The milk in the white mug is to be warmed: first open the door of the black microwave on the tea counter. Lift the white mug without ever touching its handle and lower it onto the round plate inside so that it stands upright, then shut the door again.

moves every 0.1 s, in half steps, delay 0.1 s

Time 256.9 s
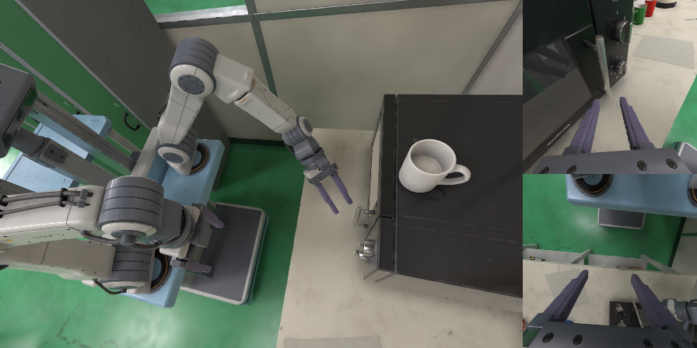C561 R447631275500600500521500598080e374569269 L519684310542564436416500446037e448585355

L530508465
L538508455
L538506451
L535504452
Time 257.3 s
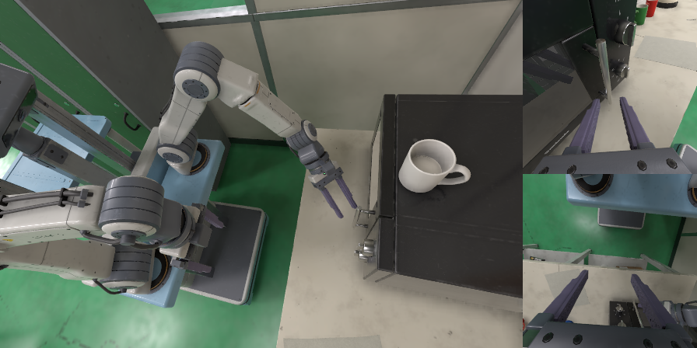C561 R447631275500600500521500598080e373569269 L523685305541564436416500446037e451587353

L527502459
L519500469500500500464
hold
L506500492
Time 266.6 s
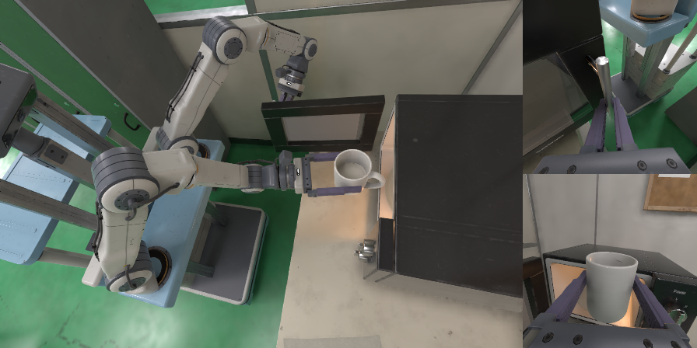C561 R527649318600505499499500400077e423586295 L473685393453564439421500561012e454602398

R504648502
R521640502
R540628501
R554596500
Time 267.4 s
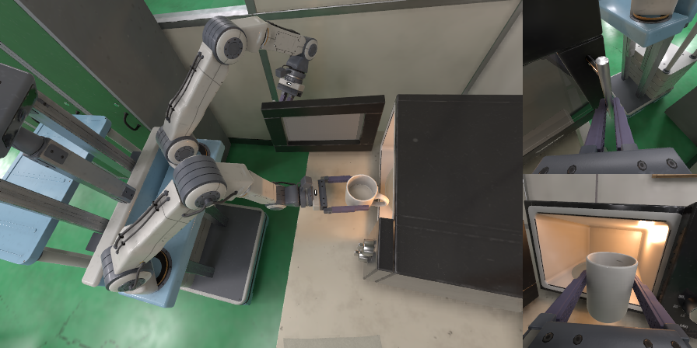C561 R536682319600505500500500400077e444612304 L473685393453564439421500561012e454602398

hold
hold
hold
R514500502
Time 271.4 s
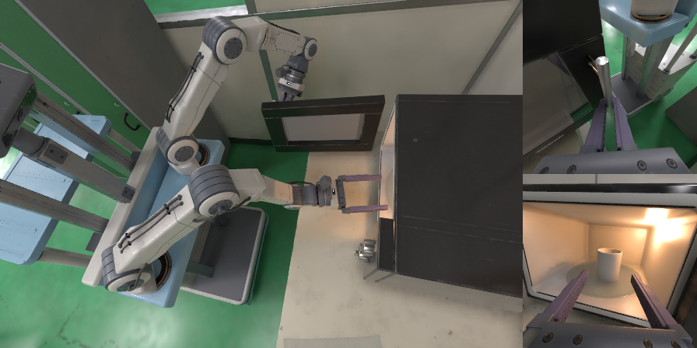C561 R546684319600505500500500400080e449619303 L473685393453564439421500561012e454602398

R469494496
R487498499
hold
hold
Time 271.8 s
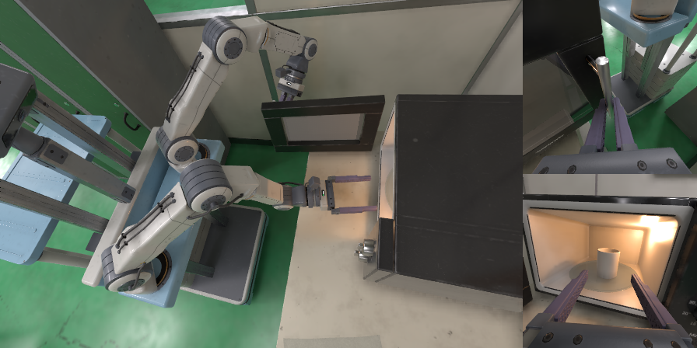C561 R541683319600505500500500400080e446615303 L473685393453564439421500561012e454602398

hold
R487498490500502500500 L495500481500494500500
R470494479500504500500 L491500458500490500500
R447488456500508500500 L488500419500480500500
R427480435500514500500 L488500387500474500500
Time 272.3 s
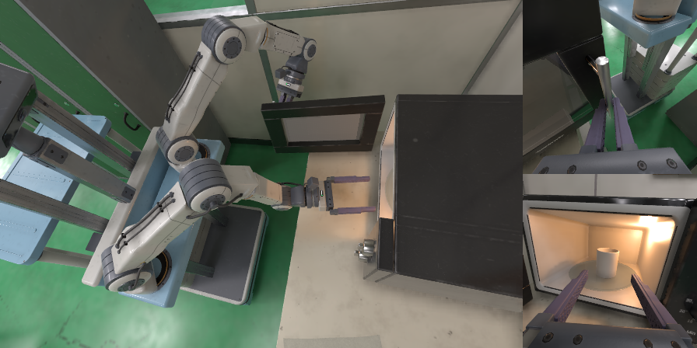C561 R539683318600505499499500400080e446614303 L473685391455564438419500559012e453600397

R416476414500520500500 L493500363500468500500
R414472400500524500500 L501500349500464500500
R418470389500526500500 L514500346500462500500
R424468380500528500500 L525500344500460500500
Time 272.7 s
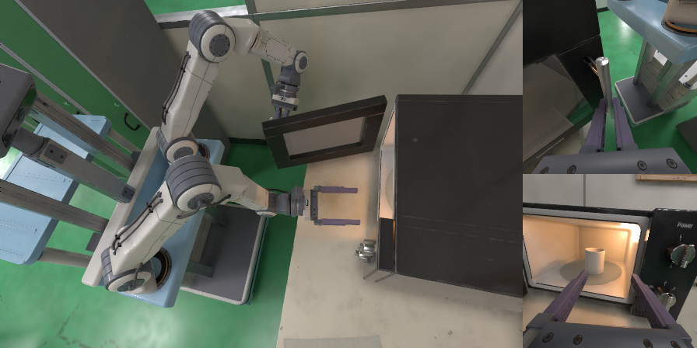C561 R527680307599505491491500400080e442607302 L471685372466565432411500545012e449592390

R431466374500528500500 L538500345500460500500
R438464371500528500500 L548500347500458500500
R445464371500526500500 L562500350498458499500
R453466377500524500500 L570500356498456499500
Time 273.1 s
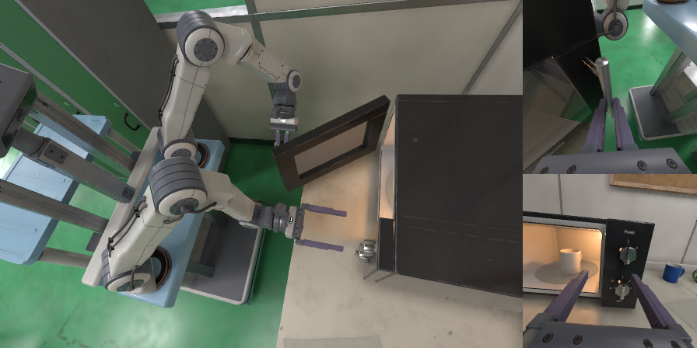C561 R517676291597505478478500402080e439600296 L475685351480565426404500527012e447586379

R465472397500518500500 L583500361498456499500
R476478421500512500500 L591500367500454500500
R486486451 L603500376500452500500
L611500381500452500500
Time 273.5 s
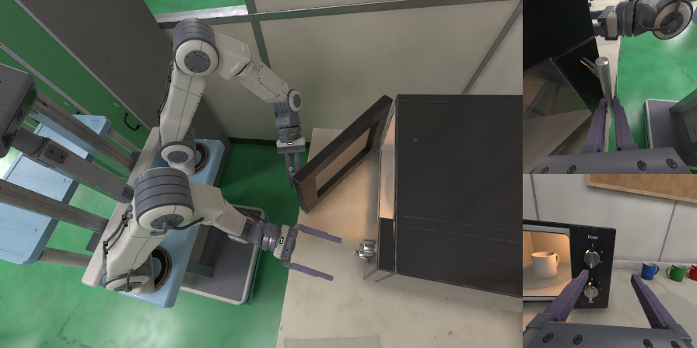C561 R510670271594506467467500406080e437594288 L488685327500564423400500500012e447584368

L620500392500450500500
L628500399498450499500
L628500414498452499500
L621500426498456499500
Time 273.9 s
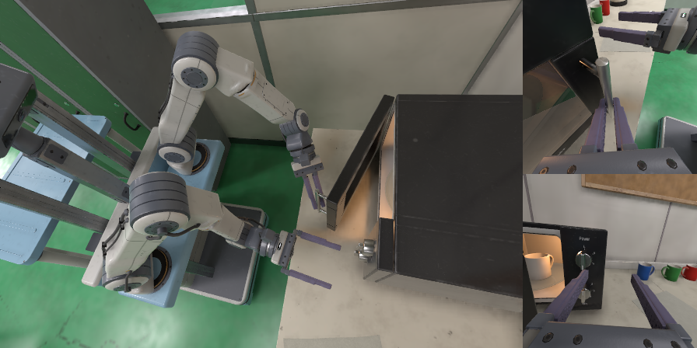C561 R509669268594506466465500406080e437593286 L503685312518565426403500476012e449585358

R500500500 L603500445498464499500
L581500460500472500500
L559500472500480500500
L543500481500486500500
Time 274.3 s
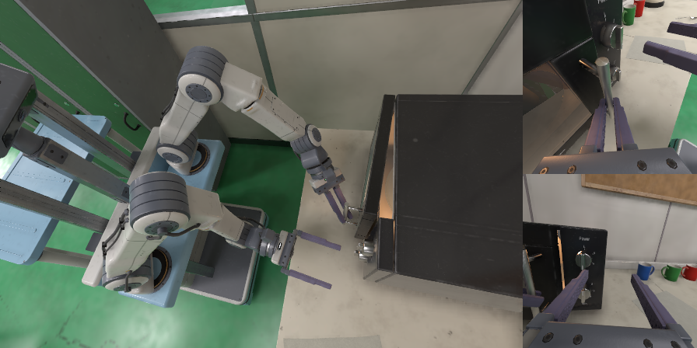C561 R509669268594506465465500406080e437593286 L522685301536565433412500452012e452588351

L530500484500490500500
L527500487
hold
R500500500 L509500493498498499500
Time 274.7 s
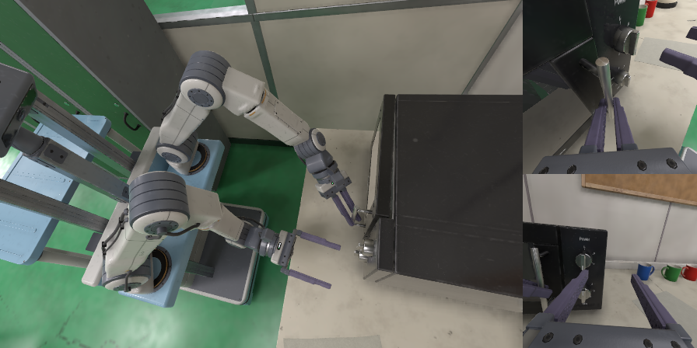C561 R509669268594506465465500406080e437593286 L527685299541565436416500446012e453589349

hold
hold
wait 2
L503500497498500499522
L499500502
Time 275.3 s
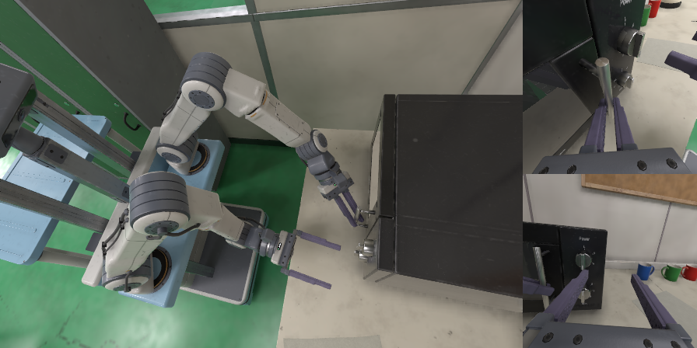C561 R509669268594505465465500406080e437593286 L528686299541565436416500446012e454589349

L491500511
L480496528
L466492551
R500500500 L453490572
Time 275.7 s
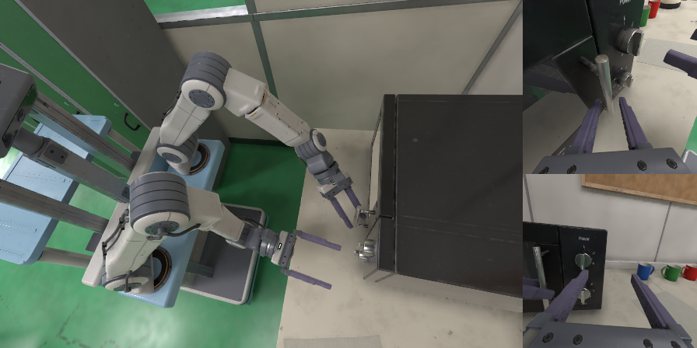C561 R509669268594506465465500406080e437593286 L527686300541564436416500446034e453589350

L444490585
L441490590
L448492578
L460492561
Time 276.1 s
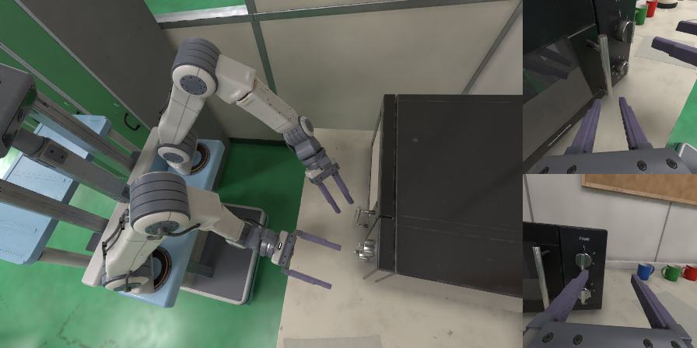C561 R509669268594505466465500406080e437593286 L520684310542564436416500446034e449585356

L474496537
hold
hold
hold
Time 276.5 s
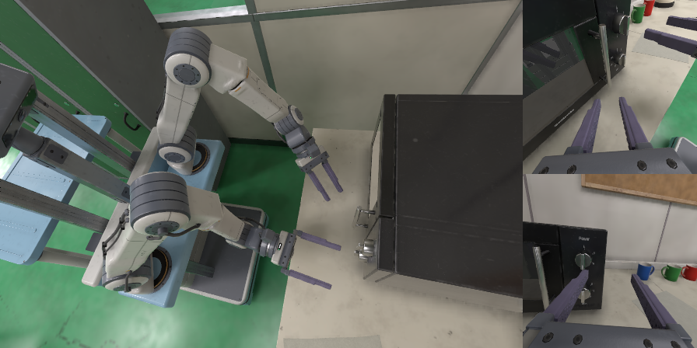C561 R509669268594505465465500406080e437594286 L514683319542564435416500446034e445582360

hold
hold
hold
hold
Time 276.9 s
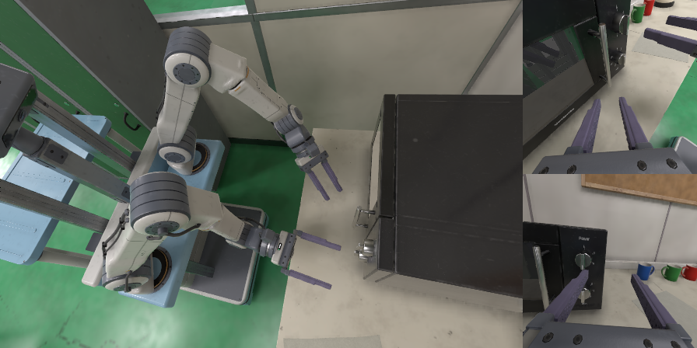C561 R509669268594506465465500406080e437594286 L514683319541564435416500446034e445582360

hold
hold
hold
hold
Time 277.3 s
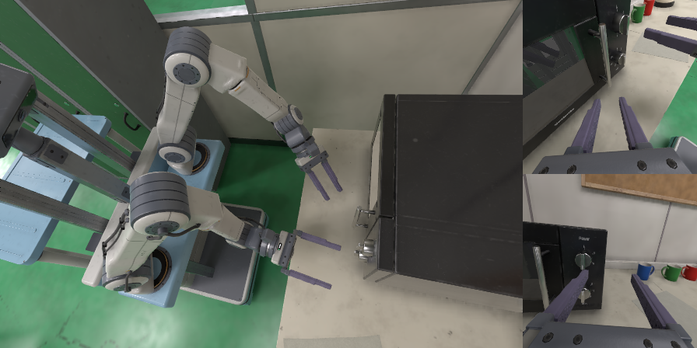C561 R509669268594506465465500406080e437593286 L514683319541564435416500446034e445582360

done
